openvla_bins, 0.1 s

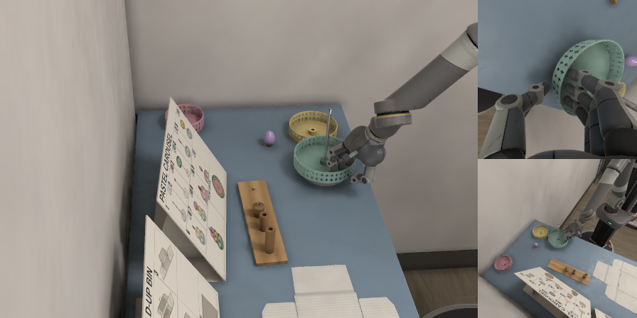R 304 33 1907, -28 53 80, -57 -76 31, 23, tips 0 -25 176, 30 23 178, 0 22 178, -30 23 178. Base. Camera 1245, 1 -79 -61

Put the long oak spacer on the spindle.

128 122 124 128 128 128 39 128 128 128 128 128 128 128 128 128 128 128 128 128 128 128
